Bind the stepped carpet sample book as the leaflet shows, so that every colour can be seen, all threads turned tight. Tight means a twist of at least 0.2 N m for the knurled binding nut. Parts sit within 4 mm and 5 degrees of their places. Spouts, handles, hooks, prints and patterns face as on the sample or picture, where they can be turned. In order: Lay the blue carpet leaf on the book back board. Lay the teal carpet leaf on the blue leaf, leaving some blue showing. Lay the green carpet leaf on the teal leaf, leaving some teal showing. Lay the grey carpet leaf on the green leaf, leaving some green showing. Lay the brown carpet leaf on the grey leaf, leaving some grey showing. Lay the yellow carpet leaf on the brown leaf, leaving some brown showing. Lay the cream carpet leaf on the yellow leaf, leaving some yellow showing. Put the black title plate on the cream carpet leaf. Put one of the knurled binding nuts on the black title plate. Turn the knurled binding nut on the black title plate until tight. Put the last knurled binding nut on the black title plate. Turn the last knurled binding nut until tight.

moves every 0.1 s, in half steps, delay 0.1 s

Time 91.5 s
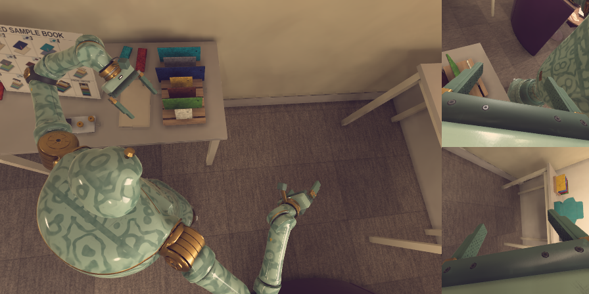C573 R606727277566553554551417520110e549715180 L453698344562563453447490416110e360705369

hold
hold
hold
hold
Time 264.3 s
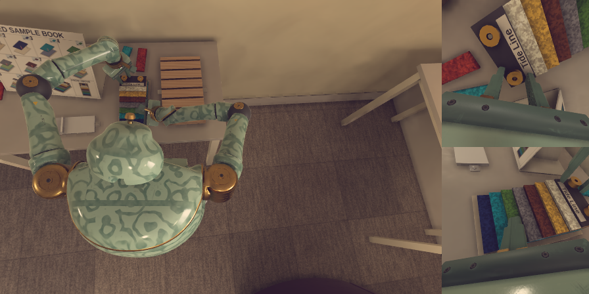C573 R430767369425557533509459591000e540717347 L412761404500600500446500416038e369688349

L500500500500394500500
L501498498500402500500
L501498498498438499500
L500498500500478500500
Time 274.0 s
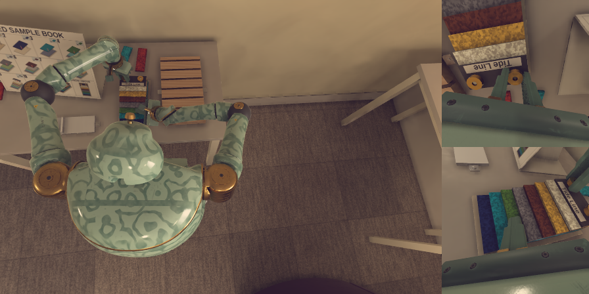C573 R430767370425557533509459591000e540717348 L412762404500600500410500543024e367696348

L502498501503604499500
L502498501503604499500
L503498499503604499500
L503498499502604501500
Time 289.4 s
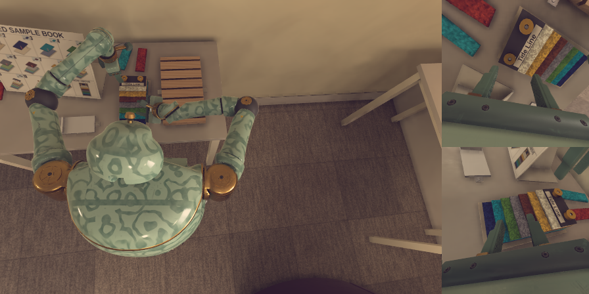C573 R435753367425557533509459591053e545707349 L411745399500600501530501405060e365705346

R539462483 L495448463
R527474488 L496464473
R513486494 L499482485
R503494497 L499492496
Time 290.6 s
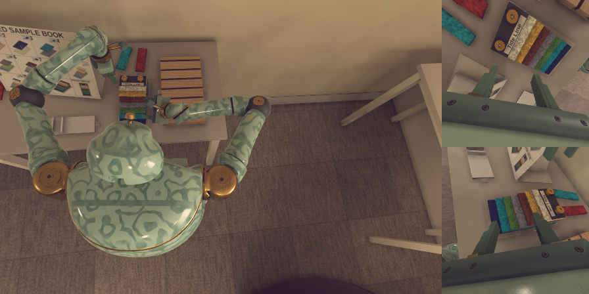C573 R443745364425557533509459591060e554699346 L411734392500600500530500405060e359697344

hold
hold
hold
hold
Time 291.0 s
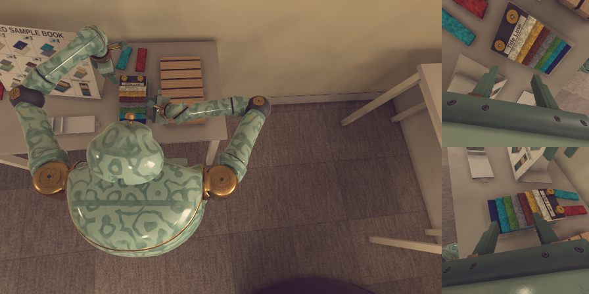C573 R443745364425557533509459591060e554699346 L411734392500600500530500405060e359697344

done
